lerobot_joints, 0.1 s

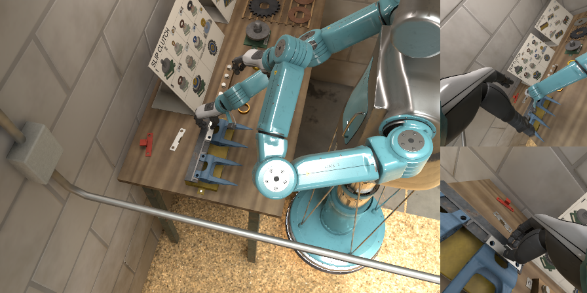R joints 56 -9 -70 35 16 -49 58, 588 12 930, 2 -1 -100, 100 3 2, 15, tips 15 31 124, 21 60 125, 4 61 125. L joints 87 28 -57 121 68 -100 56, 407 60 1314, 0 0 -100, -90 43 0, 96, tips 15 12 123, 21 -106 124, 4 -107 125. Torso joints 481. Base. Camera 284 773 2256, 16 -45 -88, -97 -24 -5
{"right_j1.pos": 55.6, "right_j2.pos": -8.5, "right_j3.pos": -70.1, "right_j4.pos": 35.3, "right_j5.pos": 16.4, "right_j6.pos": -49.3, "right_j7.pos": 57.5, "right_grip.pos": 15, "right_thumb_x.pos": 15.0, "right_thumb_y.pos": 30.8, "right_thumb_z.pos": 124.4, "right_index_x.pos": 21.2, "right_index_y.pos": 60.4, "right_index_z.pos": 125.1, "right_middle_x.pos": 4.0, "right_middle_y.pos": 60.7, "right_middle_z.pos": 125.1, "left_j1.pos": 86.7, "left_j2.pos": 28.5, "left_j3.pos": -57.5, "left_j4.pos": 120.5, "left_j5.pos": 67.6, "left_j6.pos": -100.3, "left_j7.pos": 56.4, "left_grip.pos": 100, "left_thumb_x.pos": 15.2, "left_thumb_y.pos": 12.3, "left_thumb_z.pos": 123.0, "left_index_x.pos": 21.1, "left_index_y.pos": -105.9, "left_index_z.pos": 124.2, "left_middle_x.pos": 4.5, "left_middle_y.pos": -106.7, "left_middle_z.pos": 124.9, "t1.pos": 480.8, "forward.pos": 0.0, "left.pos": 0.0, "turn_left.pos": 0.0}

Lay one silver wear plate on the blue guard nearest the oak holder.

{"right_j1.pos": 57.2, "right_j2.pos": -7.9, "right_j3.pos": -75.2, "right_j4.pos": 35.6, "right_j5.pos": 20.3, "right_j6.pos": -48.9, "right_j7.pos": 59.8, "right_grip.pos": 15, "right_thumb_x.pos": 15.0, "right_thumb_y.pos": 31.9, "right_thumb_z.pos": 124.1, "right_index_x.pos": 21.2, "right_index_y.pos": 60.5, "right_index_z.pos": 125.1, "right_middle_x.pos": 3.7, "right_middle_y.pos": 61.1, "right_middle_z.pos": 125.1, "left_j1.pos": 86.7, "left_j2.pos": 28.5, "left_j3.pos": -57.5, "left_j4.pos": 120.5, "left_j5.pos": 67.5, "left_j6.pos": -100.3, "left_j7.pos": 56.4, "left_grip.pos": 100, "left_thumb_x.pos": 15.2, "left_thumb_y.pos": 12.0, "left_thumb_z.pos": 123.1, "left_index_x.pos": 21.0, "left_index_y.pos": -106.4, "left_index_z.pos": 124.2, "left_middle_x.pos": 4.3, "left_middle_y.pos": -107.1, "left_middle_z.pos": 125.2, "t1.pos": 481.1, "forward.pos": 0.0, "left.pos": 0.1, "turn_left.pos": 0.0}
